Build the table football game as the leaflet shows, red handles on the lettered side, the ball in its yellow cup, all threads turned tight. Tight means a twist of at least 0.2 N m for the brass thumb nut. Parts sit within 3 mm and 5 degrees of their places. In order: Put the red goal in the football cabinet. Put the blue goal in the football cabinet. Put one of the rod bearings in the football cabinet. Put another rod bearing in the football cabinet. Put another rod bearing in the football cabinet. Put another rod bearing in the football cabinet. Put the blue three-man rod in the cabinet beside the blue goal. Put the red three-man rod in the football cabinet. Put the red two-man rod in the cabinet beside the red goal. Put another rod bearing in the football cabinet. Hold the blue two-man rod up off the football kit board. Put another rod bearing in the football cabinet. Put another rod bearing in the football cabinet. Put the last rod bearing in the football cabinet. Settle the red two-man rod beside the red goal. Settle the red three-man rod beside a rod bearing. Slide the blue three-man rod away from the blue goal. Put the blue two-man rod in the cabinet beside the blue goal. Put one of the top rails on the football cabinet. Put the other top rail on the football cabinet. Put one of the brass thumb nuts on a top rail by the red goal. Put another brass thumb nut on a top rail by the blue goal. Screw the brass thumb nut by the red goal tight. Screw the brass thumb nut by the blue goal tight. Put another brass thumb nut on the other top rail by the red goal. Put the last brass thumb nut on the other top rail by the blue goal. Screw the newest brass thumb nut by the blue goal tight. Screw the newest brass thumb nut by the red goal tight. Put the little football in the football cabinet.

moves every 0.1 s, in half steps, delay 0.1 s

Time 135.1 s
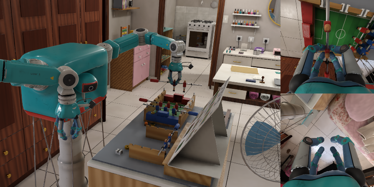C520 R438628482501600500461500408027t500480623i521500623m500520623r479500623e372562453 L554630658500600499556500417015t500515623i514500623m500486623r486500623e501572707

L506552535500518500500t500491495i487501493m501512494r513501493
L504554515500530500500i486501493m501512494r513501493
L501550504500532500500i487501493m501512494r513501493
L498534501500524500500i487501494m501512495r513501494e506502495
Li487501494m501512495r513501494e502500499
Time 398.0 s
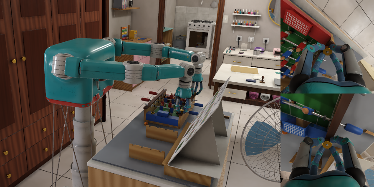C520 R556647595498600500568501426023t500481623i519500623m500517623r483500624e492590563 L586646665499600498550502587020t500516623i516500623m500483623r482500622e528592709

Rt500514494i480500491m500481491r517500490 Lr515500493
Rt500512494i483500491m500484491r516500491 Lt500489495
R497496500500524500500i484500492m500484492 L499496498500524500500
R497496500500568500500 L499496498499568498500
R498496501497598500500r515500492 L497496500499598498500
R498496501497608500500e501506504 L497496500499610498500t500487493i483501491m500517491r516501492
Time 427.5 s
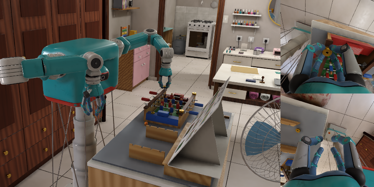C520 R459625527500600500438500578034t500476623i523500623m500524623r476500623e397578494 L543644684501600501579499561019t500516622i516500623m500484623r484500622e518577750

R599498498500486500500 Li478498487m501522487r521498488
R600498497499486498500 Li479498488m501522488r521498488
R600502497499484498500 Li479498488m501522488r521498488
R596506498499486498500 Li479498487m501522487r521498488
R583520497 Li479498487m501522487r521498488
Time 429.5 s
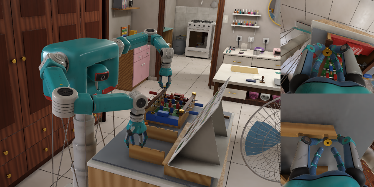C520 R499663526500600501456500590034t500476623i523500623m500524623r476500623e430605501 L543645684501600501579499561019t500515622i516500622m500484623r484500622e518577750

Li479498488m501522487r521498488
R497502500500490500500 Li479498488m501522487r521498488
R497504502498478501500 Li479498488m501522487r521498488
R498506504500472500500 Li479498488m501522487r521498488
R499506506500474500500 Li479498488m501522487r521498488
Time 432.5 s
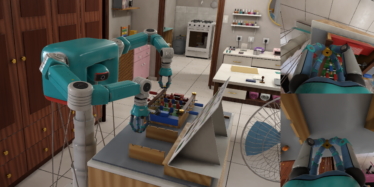C520 R503654552500600499406499465019t500484623i515500622m500517624r483500624e445600508 L543645684501600501579499561019t500515622i516500622m500484623r484500622e518577750

R504484542502444499500m498482490 Li479497488m501522487r521497488
R504484542500444500500m498482490 Li479497488m501522487r521497488
R504486539500444500500m498482491 Li479497488m501522487r521497488
R504486539500444500500m497482491 Li479497488m501522487r521497488
R504486539500442500500i489500494m497482491 Li479497488m501522487r521497488
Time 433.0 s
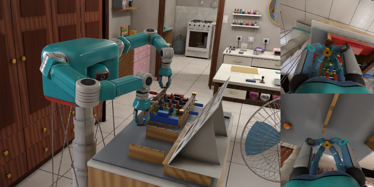C520 R504651561500600500433500426019t500484623i515500622m500517623r483500624e451599512 L543645684501600501579499561019t500515622i516500622m500484623r484500622e518577750

R506486541500444500500m497482491 Li479497488m501522487r521497488
R506484541500444500500t499512494m497482491 Li479497488m501522487r521497488
R506486541500444500500t499512494m497482491 Li479497488m501522487r521497488
R506486541500444500500t499512494m497482491 Li479497488m501522487r521497488
R503486540500444500500m497482491 Li479497488m501522487r521497488
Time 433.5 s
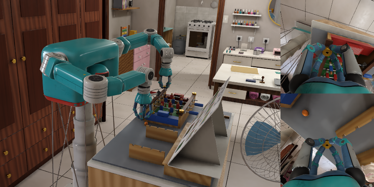C520 R506647572500600500480500402019t500484623i515500622m500517624r483500624e457596518 L543645684501600501579499561019t500515622i516500622m500484623r484500622e518577750

R504486542502444499500i489500495m497482491 Li479497488m501522487r521497488
R506486541502444499500m497482491 Li479497488m501522487r521497488
R504486539500444500500m497482490r520500489 Li479497488m501522487r521497488
R504486539499442498500m497482490 Li479497488m501522487r521497488
R506488541499442498500m497482490 Li479497488m501522487r521497488
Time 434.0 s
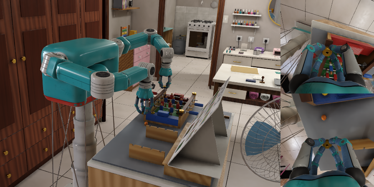C520 R507644583500600500532500405019t500484623i515500622m500517624r483500624e463594525 L543645684501600501579499561019t500515622i516500622m500484623r484500622e518577750

R506488541500444500500m497482490 Li479497488m501522487r521497488
R504488542500444500500t499513494m497482491 Li479497488m501522487r521497488
R504486542500444500500t499513494m497482491 Li479497488m501522487r521497488
R504486539500444500500t499513494i489500495m497482491r520500489 Li479497488m501522487r521497488
R504488539500444500500t499513493m497482490 Li479497488m501522487r521497488
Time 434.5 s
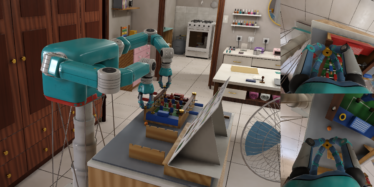C520 R509642595500600499579500439019t500484623i515500623m500517623r483500624e470591535 L543645684501600501579499561019t500515622i516500622m500484623r484500622e518577750

R506488541502444499500t499513493m497481490 Li479497488m501522487r521497488
R506488541502444499500t499513493m497482490 Li479497488m501522487r521497488
R504486539500444500500m496481491 Li479497488m501522487r521497488
R503486540499444498500m496481491 Li479497488m501522487r521497488
R503488538499446498500t499513493m496481490 Li479497488m501522487r521497488
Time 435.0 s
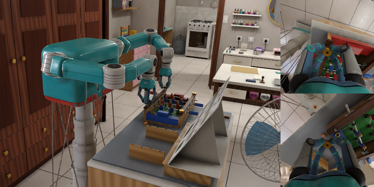C520 R511639605500600500599500487019t500485623i515500623m500517624r483500623e474589544 L543645684501600501579499561019t500515622i516500622m500484623r484500622e518577750

R502492523500466500500t499512494m496481490 Li479497488m501522487r521497488
Rt499512494m496481490r521500489 Li479497488m501522487r521497488
R498498501t499513494m496481490 Li479497488m501522486r521497488
Rt499513493i490500495m496481490 Li479497488m501522486r521497488
Rt499513493m496481490 Li479497488m501522487r521497488
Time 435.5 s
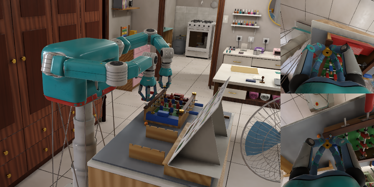C520 R512638609500600500600500508019t500485623i515500623m500517624r483500623e475588547 L543645684501600501579499561019t500516622i516500622m500484623r484500622e518577750

Rt499513493m496481490 Li479497488m501522487r521497488
R499504506500498500500t499513493m496481490 Li479497488m501522487r521497488
R501516514500492500500t499513493m496481490 Li479497488m501522487r521497488
R500518517500492500500t499513493m496481490 Li479497488m501522487r521497488
R500510510t499513493m496481490 Li479497488m501522487r521497488
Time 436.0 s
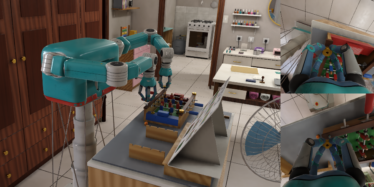C520 R512640611500600500599501510019t500485623i516500623m500517624r483500623e475589548 L543645684501600501579499561019t500516622i516500622m500484622r484500622e518577750

Rt499513493m496481490 Li479497488m501522487r521497488
Rt499513493m496481490 Li479497488m501522487r521497488
Rt499513493m496481490 Li479497488m501522487r521497488
R497498502499498498500t499513493m496481490 Li479497488m501522487r521497488
R496502505498498497500t499513493m496481490 Li479497488m501522487r521497488
R496504505t499513493m496481490 Li479497488m501522487r521497488
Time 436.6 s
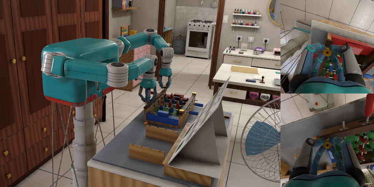C520 R512642612500600500599500512019t500485623i516500623m500517624r483500623e476590549 L543645684501600501579499561019t500516622i516500622m500484622r484500622e518577750

R498506504t499513493m496481490 Li479497488m501522487r521497488
R497506502t499513493m496481490 Li479497488m501522487r521497488
Rt499513493m496481490 Li479497488m501522487r521497488
Rt499513494m496481490 Li479497488m501522487r521497488
Rt499513494m496481490 Li479497488m501522487r521497488
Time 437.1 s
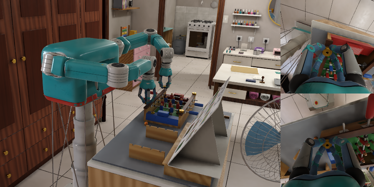C520 R512644613501600499599499513019t500485623i516500623m500517624r483500623e476591550 L543645684501600501579499561019t500516622i516500622m500484622r484500622e518577750

Rt499513493m496481490 Li479497488m501522487r521497488
Rt499513493m496481490 Li479497488m501522487r521497488
R500500500t499513493m496481490 L498500501t500485491i479497488m501522487r521497488
R500504500t499513493m496481490 L498504501i479497488m501522487r521497488
R498508501t499513493m496481490 L497508500i479497488m501522487r521497488
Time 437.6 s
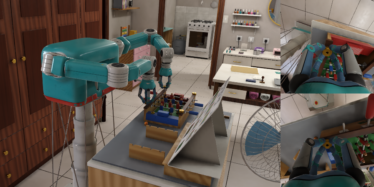C520 R512644613501600499599499513019t500485623i516500623m500517624r483500623e476591550 L543645684501600501579499561019t500516622i516500622m500484622r484500622e518577750

R498508501t499513493m496481489 L497508500i479497488m501522487r521497488
R497504500t499513493m496481489 L498504501i479497488m501522488r521497488
R499500498t499514493i489500495m496480489r521500488 L498500501i479497488m501521488r521497488
R500502500499524498500t499515492i486500493m496478488r523500487 L498498501500524500500i479497489m501522488r521497488
R500502500500566500500t499514492i488500494m496480489r521500488 L498500501500566500500i479497488m501522487r521497488
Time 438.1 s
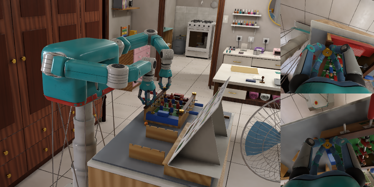C520 R511645613501600499599499513019t500485623i516500623m500517623r484500623e476592550 L543647684501600501579499561019t500516622i516500622m500484622r484500622e518578750

R500500500500596500500t499515492i486500493m496478488r523500487 L498500501501594502500i479497488m501522487r521497488
R499500498502608499500t499517491i484500492m496476486r524500486e499514498 L498498501501604502500t500485492i479497488m501522487r521497488
R499500498502608499500t499517490i482500491m496475485r525500485 L498498501500606503500i479497488m501522487r521497488
R499500498502608499500t499517490m496475485 L498498501498606501500i479497488m501522487r521497488
R497500500500610500500t499517490m496475485 L498500501500604500500i479497488m501522487r521497488
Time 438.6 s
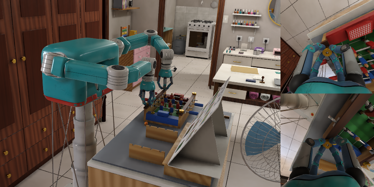C520 R512646613501600499578499437019t500485623i516500623m500517623r484500623e476594550 L543647684500600501599500485019t500516622i516500623m500484622r484500622e518578750

R497500500500610500500t499517490m496475485r524500486 L498500501500604500500i479497488m501522487r521497488e500498500
R499502498502608499500t499517490i482500490m496475485r524500485 L498498501501604502500i479497488m501522487r521497488
R499502498500608497500t499517490m496475485e500518503 L498498501501606502500i479497488m501522487r521497488
R497500500500610500500t499517490m496475485r523500486 L498500501500606500500i479497488m501522487r521497488
R497500500500610500500t499517490m496475485 L498500501500606500500i479497488m501522487r521497488
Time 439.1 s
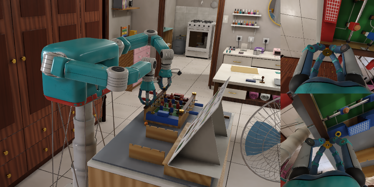C520 R512646613501600499489499401019t500485623i516500623m500517623r485500623e476596550 L543647683501600501544500410019t500516622i516500623m500484622r484500622e518578750

R497502500502608499500t499517491i481500490m496475486 L498498501501606502500i479497488m501522487r521497488
R497502500502608499500t499517490m496475485 L498498501501604502500i479497488m501522487r521497488e502496496
R497500500500608500500t499517490m496475485 L498500501500604503500i479497488m501522487r521497488
R497500500500608500500t499517490m496475485 L498498501498606501500i479497488m501522487r521497488
R497502500502610499500t499517490m496475485 L498498501500606500500i479497488m501522487r521497488
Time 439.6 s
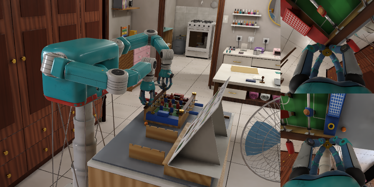C520 R512646613501600499410500456019t500484623i516500623m500517623r485500623e475598551 L543647683500600501450501413019t500516622i516500623m500484622r484500622e518578750

R494502499502610499500t499517490m496475485 L498500501500604500500i479497488m501522487r521497488
R496502501500608500500m496475486 L498500501501604502500i479497488m502522487r521497488
R496502501500608500500t499518490m496476486 L498498501501606502500i479497488m502522487r521497488
R496500501502608499500t499517490m496476486e500502500 L498498501501606502500i479497488m502522487r521497488e502496499
R497500502502608499500t499517490m496476486 L498500501501606502500i479497488m502522487r521497488
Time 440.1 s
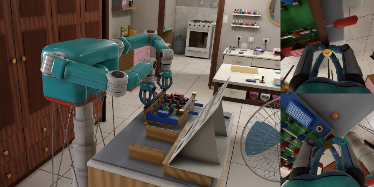C520 R512646613501600498414502552018t500484623i515500623m500517623r484500623e475601551 L543647683501600501400501493019t500516622i516500623m500484622r484500622e518579750

R497502502502608499500t499517490m496476486 L498500501498604501500i479497488m502522487r521497488
R497502502502608499500t499517490m496476486 L498498501498604501500i479497488m502522488r521497489
R497500502501584502500t499517490m496476486 L498498501501582502500i479497488m502522488r521497489
R498500501501542502500t499517490m496476486 L498500501501542502500i479497488m502522488r521497489
Rt499517490m496476486 Li479497488m502522487r521497488
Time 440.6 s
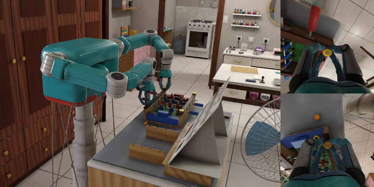C520 R512646613501600498491502600018t500485623i515500622m500517623r483500623e475603551 L543647684501600501433500575019t500515622i516500623m500484623r484500623e518579750

Rt499517490m496476486 Li479497488m502522487r521497488
Rt499517491m496476486 Li479497488m502522487r521497488
Rt500509496i491500496m498487494r513500494 L498498501t500492497i489498495m501512495r511498495
R498496501t500500499i499500500m500499500r501500500 Lt500499500i499500500m500501500r501500500
Rt500499500i501500500m500501500r499500500 Lt500501500i501500500m500499500r499500500
Rt500498500i503500500m500502500r498500500 L498498501t500503500i502500500m500497500r497500500
Rt500497499i504500499m500503499r497500499 Lt500504499i503500499m500497499r497500499
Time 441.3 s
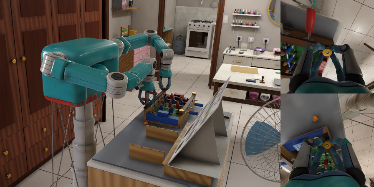C520 R512645613501600499496501600022t500483623i516500623m500518624r481500624e475603551 L543647684500600501438500578022t500517623i518500623m500482623r482500623e518579750

Rt500496500i504500500m500504500r497500500
Rt500497500i503500500m500503500r497500500 Lt500501500i502500500r498500500
R498496501i502500500r498500500 Lt500501500i502500500m500498500
R498496501500476500500t500499500i502500500 L500496500499476498500t500501501i502500501r498500501
R498496501500432500500 L500496500500432497500m500499501
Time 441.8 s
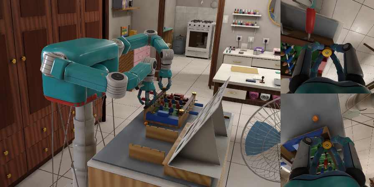C520 R512645613501600499494501600030t500479623i521500623m500522623r478500623e475603551 L543647684500600501436500577028t500520622i520500623m500479622r479500623e518579750

R498498501498400501500 L498496501500400497500t500501501
R498498501498390501500 L497496500499390498500t500501500i501500500e500496497
R498498501498390501500 L498498501499388498500
R498496501500390500500 L498496501500388500500
R500496500500390500500 L498498501500388500500
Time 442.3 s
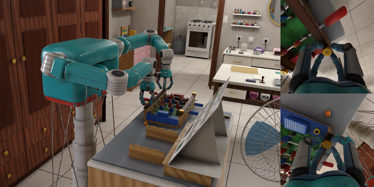C520 R512645613500600498423501564030t500478623i522500623m500522623r478500623e475599551 L543647684501600500400501505031t500522623i522500623m500478623r478500623e518578750

R500498500498388501500 L500498500499388498500
R498498501498388501500 L500496500500388497500
R497498500500390500500 L498496501500388497500e500492497
R497496500500390500500 L497496500499390498500
R498496501498390501500 L497496500499390498500
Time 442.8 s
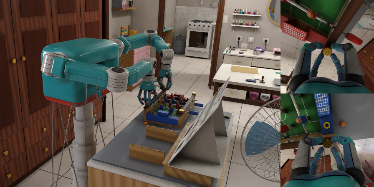C520 R512646613501600499406500467030t500478623i522500623m500522623r478500623e476596550 L543647684501600501445501417031t500522623i522500623m500478623r478500623e518578750

R498498501497390500500 L498498501500390500500
R498498501498390501500 L498498501500388500500
R500498500498390501500e499500498 L497496500500388497500
R500498500500390500500 L498496501500390497500
R498498501500388500500 L498498501499388498500
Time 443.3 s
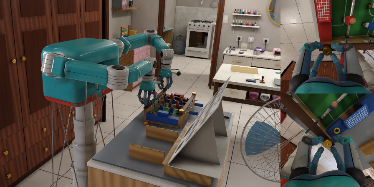C520 R512645613501600498479498402030t500478623i522500623m500522623r478500623e476594550 L543646684501600501543500410031t500522623i522500623m500478623r478500623e518578750

R498496501498388501500 L500498500499388498500
R498496501498388501500 L500496500500388500500
R498498501498390501500 L498496501500390500500
R499498498498390501500 L497498500502390499500e502494499
R499498498498390501500 L498498501500390497500
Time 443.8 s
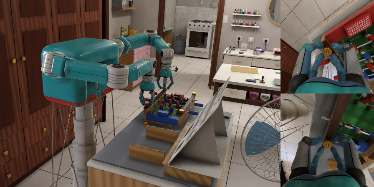C520 R512646613501600499573498432030t500478623i522500623m500522623r478500623e476592550 L543646684500600500600500491031t500522623i522500623m500478623r478500623e518578750

R500496500498414501500 L500496500499414498500
R498496501500458500500 L498496501500456500500
hold
hold
R498498501500500500500t500505500i493500500m500495500r506500500 Lt500495500i495500500m500505500r505500500
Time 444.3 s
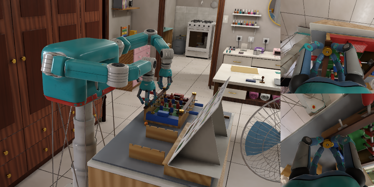C520 R512645613501600499599499485030t500478623i522500623m500522623r478500623e476591550 L543646684501600501587499549031t500522623i522500623m500478623r478500623e518577750

R498498501i491500500
Ri496500500m500494500 Lt500495500i495500500m500506500r505500500
Rt500505500i498500500m500494500r506500500 Lt500495500i495500500m500506500r506500500
Rt500503500i500500499m500499499r501500499 Lt500495500i495500500m500501500r501500500
Rt500505497i490500495m500490495r510500495 Lt500495497i491500496m500509495r509500495
